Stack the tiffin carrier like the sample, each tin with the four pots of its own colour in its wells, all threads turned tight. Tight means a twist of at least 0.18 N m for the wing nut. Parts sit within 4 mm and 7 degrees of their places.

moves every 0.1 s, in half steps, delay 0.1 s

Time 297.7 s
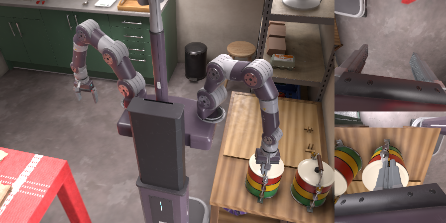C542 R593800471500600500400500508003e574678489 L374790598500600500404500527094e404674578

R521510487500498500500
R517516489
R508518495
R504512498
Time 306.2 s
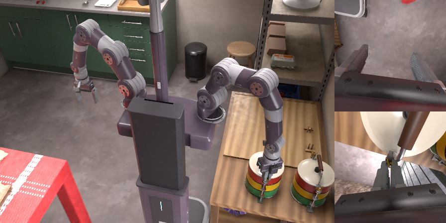C542 R596809469500600500599500512010e579686485 L374790598500600500404500527094e404674578

R500498500500606500500
R500498502500608500500
R500500502500608500500
R500500502500608500500
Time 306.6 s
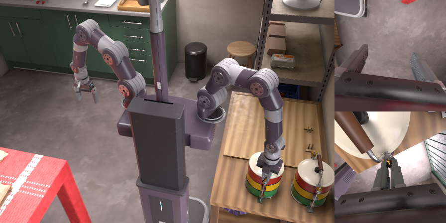C542 R596809469500600500571500429010e579686484 L374790598500600500404500527094e404674578

R502500502500608500500
R502500502500606498500
R502498502500606498500
R500492500500608500500
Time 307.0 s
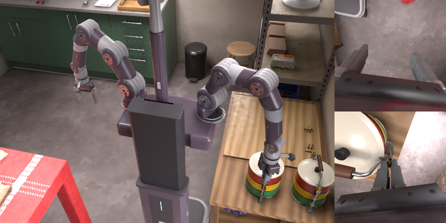C542 R596809469500600500498500400010e579686485 L374790598500600500404500527094e404674578

R500486500502592500500
R502486500500514500500
R502490500498430500500
R500494502500390500500
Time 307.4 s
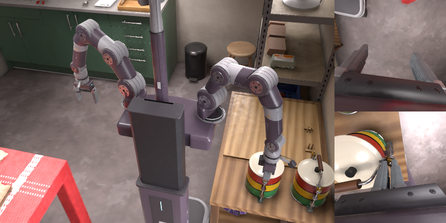C542 R596806469500600500486500401010e579684485 L374790598500600500404500527094e404674578

R500498502500382500500
R500500500498380500500
R500500500498380502500
R502498502500382502500
